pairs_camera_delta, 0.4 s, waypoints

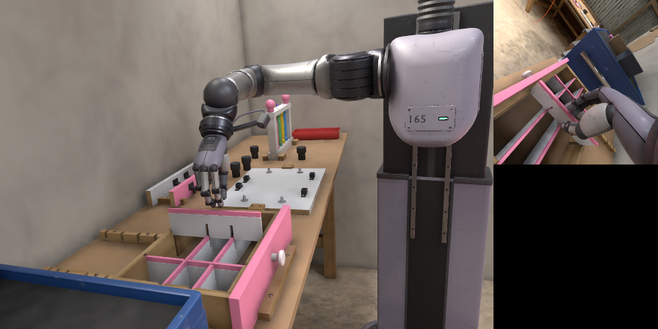R -51 61 639, 11 95 29, -32 31 -90, 19, tips 13 23 105, 20 55 106, 6 55 106, -8 34 55. Base. Camera 1135, -10 -96 -27

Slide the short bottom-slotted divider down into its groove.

position x=+1 y=+8 z=+3 rotation rx=+0.0 ry=-0.1 rz=+0.0 grip=+1 thumb thumb_x=+0 thumb_y=-1 thumb_z=+0 index index_x=+0 index_y=+0 index_z=+0 middle middle_x=+0 middle_y=+0 middle_z=+0 ring ring_x=+0 ring_y=+0 ring_z=-1 | base forward=+0 left=+0 turn_left=+0.0
